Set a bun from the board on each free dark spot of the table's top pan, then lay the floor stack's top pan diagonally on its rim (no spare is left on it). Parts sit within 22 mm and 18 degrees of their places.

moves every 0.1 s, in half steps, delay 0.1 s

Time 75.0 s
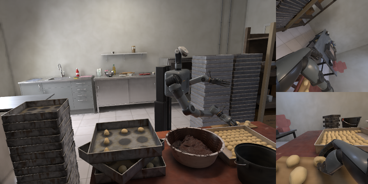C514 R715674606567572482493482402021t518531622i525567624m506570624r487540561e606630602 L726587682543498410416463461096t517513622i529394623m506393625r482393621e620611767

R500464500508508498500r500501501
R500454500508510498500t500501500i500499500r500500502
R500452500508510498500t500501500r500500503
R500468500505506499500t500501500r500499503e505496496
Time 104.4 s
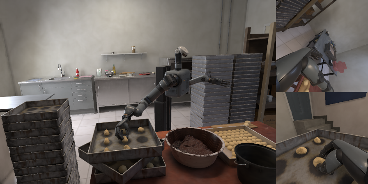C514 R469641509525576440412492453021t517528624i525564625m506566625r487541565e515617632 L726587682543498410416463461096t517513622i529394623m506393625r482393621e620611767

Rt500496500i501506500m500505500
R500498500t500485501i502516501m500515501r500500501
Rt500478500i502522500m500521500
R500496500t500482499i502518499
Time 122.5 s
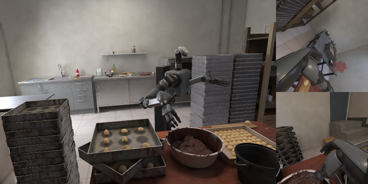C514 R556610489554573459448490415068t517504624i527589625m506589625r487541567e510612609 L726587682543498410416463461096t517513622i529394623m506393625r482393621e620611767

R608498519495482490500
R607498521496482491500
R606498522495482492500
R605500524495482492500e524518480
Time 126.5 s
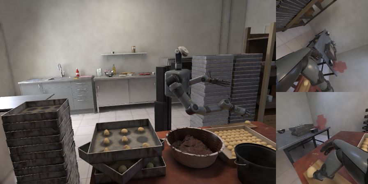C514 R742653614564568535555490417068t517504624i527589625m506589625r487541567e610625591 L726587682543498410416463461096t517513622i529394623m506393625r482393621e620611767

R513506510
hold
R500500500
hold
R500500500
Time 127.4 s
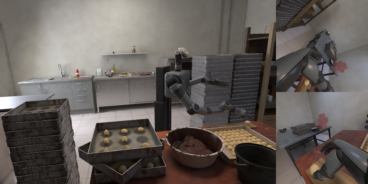C514 R744658617564568535556490418068t517504624i527588625m506589625r487541567e614626594 L726591682543498410416463461096t517513622i529394623m506393625r482393621e620613767

R500534500e500538500 L500534500e502538501
R500520500e500522500 L500520500e502522501
hold
hold
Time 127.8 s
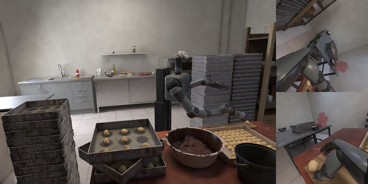C514 R744664617564568536556490418068t517504624i527589625m506589625r487541567e614634594 L726597682543498410416463461096t517513622i529394623m506393625r482393621e620621767

hold
L500500500
hold
R513512506502500501500
R531528514
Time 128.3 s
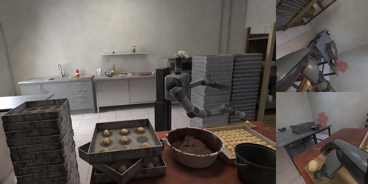C514 R744664617564568535556490418068t517504624i527589625m506589625r487541567e614633594 L726597682543498410416463461096t517513622i529394623m506393625r482393621e620620767

R541538521502500501500e544474532
R539542521e548464525
R531538514502500501500e541466521
R518530509e531474519
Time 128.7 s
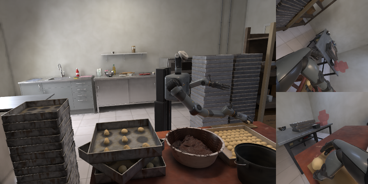C514 R752672621564568536556491418068t517504624i527589625m506589625r487541567e622628600 L726597682543498410416463461096t517513622i529394623m506393625r482393621e620620767

R510518503e517484510
hold
R500504500
hold
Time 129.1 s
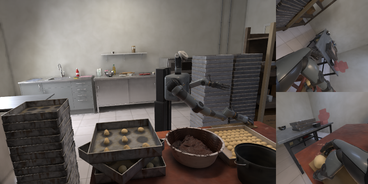C514 R754675622564568537556491418068t517504624i527589625m506589624r487541567e626625603 L726597682543498410416463461096t517513622i529394623m506393625r482393621e620621767

Rm500499500
R503500499501500503500t500505500i500495500m500493500
R504494500501502503500t500511500i499489500m500488500
R503492502i499489500m500488500e507490493
R502496501t500509500i499489500m500489500e505488489
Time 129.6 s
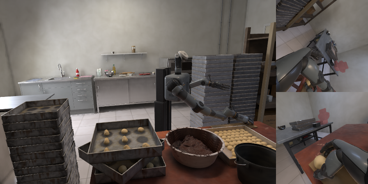C514 R755675622563568536556492417058t517509624i527583625m506583625r487541567e627624603 L726597682543498410416463461096t517513622i529394623m506393625r482393621e620621767

R499500497500498500500t500509500i499494500m500495500e503492490
R498502499498498499500t500499500i500498500m500499500e502494492
R500502500498498499500t501508499i499493499m500494499r500500499e502494492
R500502500497498501500t502521495i499487497m500487497r500500497e504496493
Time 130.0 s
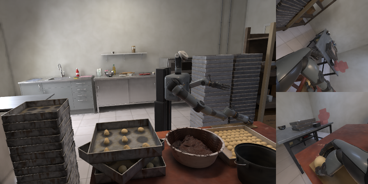C514 R755674622563568536556491418039t517518624i526573625m506574625r487541567e628622601 L726597682543498410416463461096t517513622i529394623m506393625r482393621e620620767

R500502500497498501500t503532490i499482495m500483494e502494492
R499502502498498499500t502524493i499486497m500486496r500500497e503494495
R498502499498496499500t501511497i499493499m500492498r500500497e501494494
R498502499498496499500t500503500i500496500m500496500r500500497e502494492
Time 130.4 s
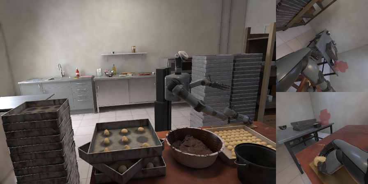C514 R755675622563569536557490419012t518534621i525562623m506563622r487541563e629621599 L726597682543498410416463461096t517513622i529394623m506393625r482393621e620621767

R500502500497496498500t500501501r500500497e504494493
Rt499500501i500497500m500497501r500500497e504494493
R500498500498498499500t499500500
R499494502r500501499
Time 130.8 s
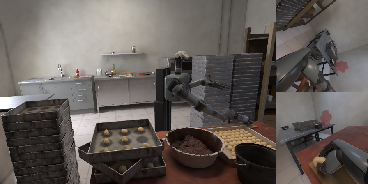C514 R755675621563568536559487420018t517529623i525562624m506563624r487541559e629620598 L726597682543498410416463461096t517513622i529394623m506393625r482393621e620621767

R499482502502502501500t500502500i500497500r500501501
R500468500503504502500t500502500i500498500r500500502
R500456500503504502500t500502500m500498500r500500503
R500450500503504502500r500499503
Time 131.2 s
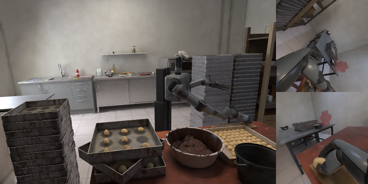C514 R755671622563569536558489420020t516526624i525562625m506562625r487541560e629619595 L726597682543498410416463461096t517513622i529394623m506393625r482393621e620621767

R500462500r500500503e504484482
hold
Rr500500502
R500500500502500501500
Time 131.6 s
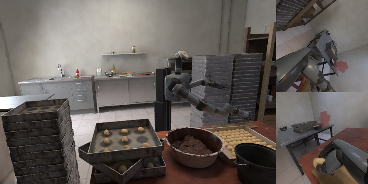C514 R755664622563569536557490418020t516525624i525562625m506562625r487541563e629616591 L726597682543498410416463461096t517513622i529394623m506393625r482393621e620620767

hold
Rr500500501
hold
R482494484500502500500
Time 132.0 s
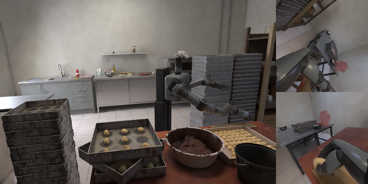C514 R755664622563569536557491418020t516526624i525562625m506562625r487541565e629616591 L726597682543498410416463461096t517513622i529394623m506393625r482393621e620620767

R456486461501506498500
R433482441501510498500e445512422
R420478432501510498500e434508415
R416476430499510497500e427504420
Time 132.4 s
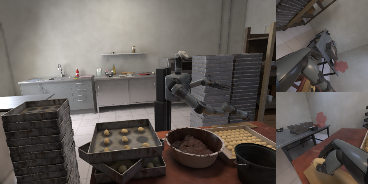C514 R745661612565568533553491415020t516526624i525561625m506562625r487541565e622618581 L726597682543498410416463461096t517513622i529394623m506393625r482393621e620620767

R417478428502510497500e422502429
R417478428502510497500e419498437
R416478430501512498500e419494444
R415476427501512498500e417490447
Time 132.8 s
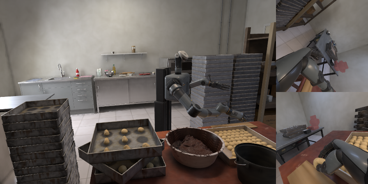C514 R727656597569566528545490411020t516526624i525561625m506562625r487541565e606619565 L726597682543498410416463461096t517513622i529394623m506393625r482393621e620620767

R417478428501512498500e416486453
R419478429501512498500e415480460
R418478431501512498500e414474464
R417476428499512497500e414470469
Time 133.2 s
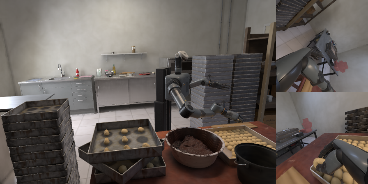C514 R709651581572565522537491408019t516526624i525561625m506562625r487541565e588615555 L726597682543498410416463461096t517513622i529394623m506393625r482393621e620620767

R415478427499514497500e411466474
R419478429501514498500e414460480
R419478429501514498500e413454485
R419476429501514498500e410462497
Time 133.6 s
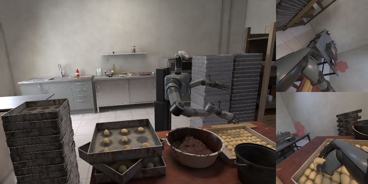C514 R691645565576564515527490404019t516526624i525561625m506562625r487541565e569608549 L726597682543498410416463461096t517513622i529394623m506393625r482393621e620621767

R419476429499516497500e410468506
R420476428499518497500e409474515
R422476429499518497500e413482524
R420476428499518497500e414480530
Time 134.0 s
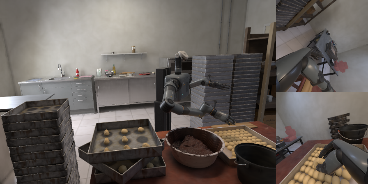C514 R674640549578562506516490402019t516526624i525561625m506562625r487541565e549600549 L726597682543498410416463461096t517513622i529394623m506393625r482393621e620620767

R422476429499518497500e421480534
R423474427499522497500e426486537
R423474427499524497500e433502544
R422476429499524497500e438518551
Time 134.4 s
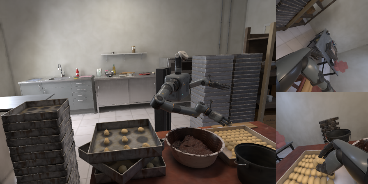C514 R657634534579561495501490401019t516526624i525561625m506562625r487541565e532596556 L726597682543498410416463461096t517513622i529394623m506393625r482393621e620620767

R417474428498526499500e442524556
R415476432498526499500
R413476435498528499500
R410478440500528500500e458490542
